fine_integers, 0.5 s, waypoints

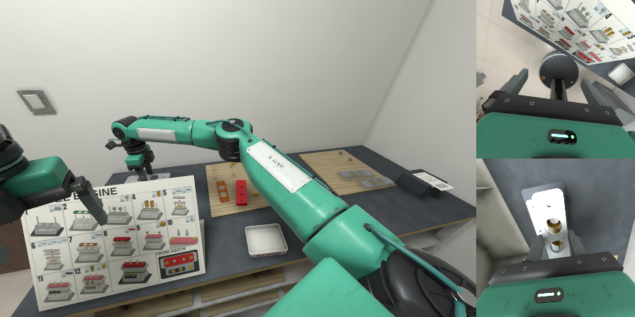R 747 0 142, -1 1 -100, 91 -41 -1, 49. L 411 125 317, 0 0 -100, 0 -100 0, 110. Base. Head -32 33. Camera 131 -46 558, 71 -45 -55, -53 -85 0
74677,-10,14217,-26310,-17011,7,4919,41107,12454,31709,31415,4,-13,11000,0,0,0,-5596,5765

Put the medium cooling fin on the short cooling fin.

74683,-53,10156,-26317,-17014,41,3928,41123,12448,31699,31425,4,-19,11000,-1,0,0,-5598,5767
